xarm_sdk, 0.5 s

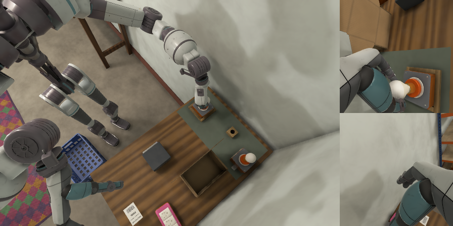R 661 -308 539, 76 19 -62, 8 -97 -21, 119, tips 21 -14 152, 30 130 154, 6 130 155. L 731 322 141, 26 39 -88, -42 87 26, 27, tips 22 -25 153, 22 -89 155, 9 -54 79. Base. Camera 779 -163 1083, -18 31 -93, 87 50 0
right.set_servo_cartesian([661.2, -307.6, 538.9, -161.1, -49.5, -10.1])
right.set_gripper_position(850)
right.move_thumb(21.3, -13.6, 151.9)
right.move_index(29.9, 129.6, 153.6)
right.move_middle(5.8, 130.2, 154.5)
left.set_servo_cartesian([731.4, 322.3, 140.9, 163.4, 23.0, -160.6])
left.set_gripper_position(189)
left.move_thumb(21.9, -24.8, 153.2)
left.move_index(22.0, -89.1, 154.8)
left.move_middle(9.0, -54.3, 79.3)
base.move(0.0, 0.0, 0.0)

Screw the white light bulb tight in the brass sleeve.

right.set_servo_cartesian([661.3, -307.5, 538.9, -161.2, -49.5, -10.1])
right.move_thumb(21.2, -13.5, 151.9)
left.set_servo_cartesian([728.0, 324.6, 141.1, 162.8, 30.3, -201.9])
left.set_gripper_position(87)
left.move_thumb(22.5, -34.2, 151.4)
left.move_index(23.1, -79.6, 153.3)
left.move_middle(9.0, -56.3, 78.3)
base.move(0.1, 0.0, 0.0)
